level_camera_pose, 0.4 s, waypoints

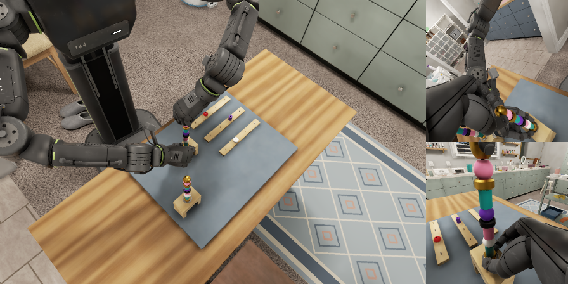R -28 805 438, 14 76 63, 98 -1 -20, 8, tips 17 23 104, 14 49 104, 5 38 52, -8 36 47, -18 35 43. L -28 661 445, 0 100 1, 90 0 44, 6, tips 13 -26 104, 13 -53 105, 6 -37 53, -8 -34 48, -18 -34 44. Base. Camera 892, 6 87 50, 100 -7 0
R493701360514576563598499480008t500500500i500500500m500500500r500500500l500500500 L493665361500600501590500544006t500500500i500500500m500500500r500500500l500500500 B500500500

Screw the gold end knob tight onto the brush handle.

R493703360513576563598499481000t497515496i501488495l501499501 L493665361500600500586500551010t500502500i500497500m500501501r500501501l500501501
